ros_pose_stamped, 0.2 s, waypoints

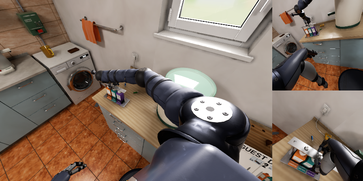R 683 -348 160, 5 2 -100, 24 -97 -1, 16, tips 17 25 107, 18 68 108, 6 45 63, -10 43 56, -22 42 51. L 303 120 146, -18 -29 -94, -66 74 -10, 96, tips 15 12 123, 21 -106 124, 4 -106 125, -13 -107 122, -28 -104 102. Base. Head -44 47. Camera 108 -55 777, 49 -47 -73, -69 -72 0
right_pose: {position: {x: 0.6834, y: -0.3483, z: 0.1602}, orientation: {x: -0.992, y: -0.123, z: -0.026, w: 0.007}}
right_gripper: {position: 0.0159}
right_thumb: {thumb_x: 0.0168, thumb_y: 0.0254, thumb_z: 0.1071}
right_index: {index_x: 0.0179, index_y: 0.0676, index_z: 0.1080}
right_middle: {middle_x: 0.0061, middle_y: 0.0451, middle_z: 0.0631}
right_ring: {ring_x: -0.0104, ring_y: 0.0430, ring_z: 0.0559}
right_little: {little_x: -0.0224, little_y: 0.0423, little_z: 0.0510}
left_pose: {position: {x: 0.3034, y: 0.1203, z: 0.1459}, orientation: {x: 0.344, y: -0.923, z: 0.106, w: 0.135}}
left_gripper: {position: 0.0960}
left_thumb: {thumb_x: 0.0150, thumb_y: 0.0120, thumb_z: 0.1231}
left_index: {index_x: 0.0211, index_y: -0.1057, index_z: 0.1242}
left_middle: {middle_x: 0.0040, middle_y: -0.1062, middle_z: 0.1253}
left_ring: {ring_x: -0.0125, ring_y: -0.1069, ring_z: 0.1215}
left_little: {little_x: -0.0281, little_y: -0.1044, little_z: 0.1022}
base: {forward: 0.0000, left: 0.0000, turn_left: 0.000}
head: {pan: -0.766, tilt: 0.821}

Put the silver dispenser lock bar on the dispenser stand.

right_pose: {position: {x: 0.6835, y: -0.3482, z: 0.1570}, orientation: {x: -0.992, y: -0.124, z: -0.026, w: 0.007}}
right_gripper: {position: 0.0007}
right_thumb: {thumb_x: 0.0168, thumb_y: 0.0361, thumb_z: 0.1026}
right_index: {index_x: 0.0192, index_y: 0.0583, index_z: 0.1038}
right_middle: {middle_x: 0.0061, middle_y: 0.0451, middle_z: 0.0635}
right_ring: {ring_x: -0.0107, ring_y: 0.0433, ring_z: 0.0563}
right_little: {little_x: -0.0219, little_y: 0.0418, little_z: 0.0514}
left_pose: {position: {x: 0.3034, y: 0.1204, z: 0.1459}, orientation: {x: 0.344, y: -0.923, z: 0.106, w: 0.135}}
